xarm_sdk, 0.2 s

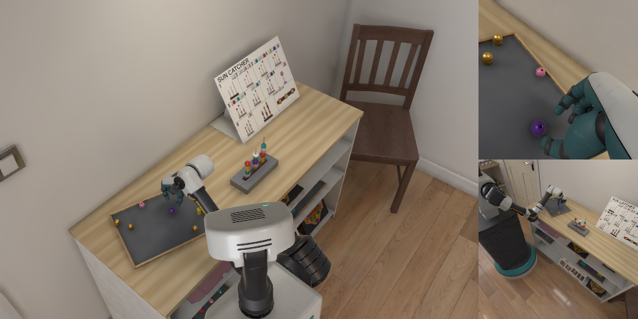R 606 -222 870, -2 14 -99, 99 16 0, 19, tips 15 23 124, 15 70 126, 7 44 74, -10 40 66, -21 39 60. Base. Camera -227 303 2063, 48 -50 -72, -72 -70 0
arm.set_servo_cartesian([605.9, -221.9, 869.7, 179.9, -8.0, 99.5])
arm.set_gripper_position(171)
arm.move_thumb(15.3, 22.7, 124.5)
arm.move_index(15.3, 70.2, 125.9)
arm.move_middle(6.6, 43.7, 74.2)
arm.move_ring(-9.6, 39.9, 66.2)
arm.move_little(-21.2, 38.9, 59.5)
base.move(0.0, 0.0, 0.0)

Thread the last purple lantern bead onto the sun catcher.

arm.set_servo_cartesian([608.4, -212.8, 852.9, 179.9, -8.0, 98.5])
arm.set_gripper_position(167)
arm.move_thumb(15.4, 22.6, 124.4)
arm.move_index(15.2, 70.5, 125.8)
arm.move_middle(6.6, 43.7, 74.4)
arm.move_ring(-9.7, 39.8, 66.2)
arm.move_little(-21.0, 38.8, 59.5)
base.move(0.1, 0.1, 0.0)
